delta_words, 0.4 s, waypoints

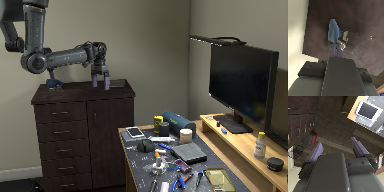R -248 402 1563, 0 100 0, 73 0 -68, 94. L -710 494 2168, 13 99 5, 40 0 -91, 2. Base. Camera 550, 0 28 96, 100 2 0

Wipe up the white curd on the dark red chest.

R right 0 L right 14 down 20 near 17 tipaway 0 close 2
